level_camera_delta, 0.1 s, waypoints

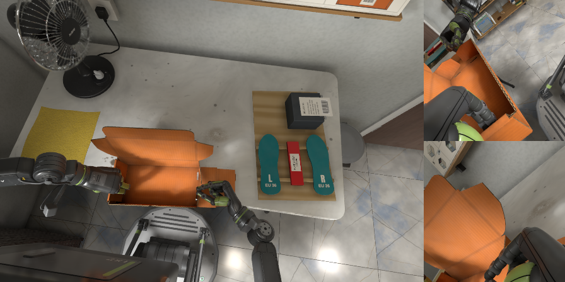R -30 732 106, -99 10 12, 13 5 99, 0, tips 14 39 123, 18 50 125, 6 44 65, -10 42 58, -22 41 53. L -307 769 111, -1 100 -1, -99 -1 11, 16, tips 15 -30 123, 17 -61 124, 4 -61 124, -10 -43 57, -22 -41 52. Base. Camera 809, 1 94 35, 100 -1 0

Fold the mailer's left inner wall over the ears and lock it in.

R500496500500500500500t501498500i500501500m500500501r500500501l500500500 L500499500501500501485t506454474i502526488m500526485r499500499l500500500 B500500500
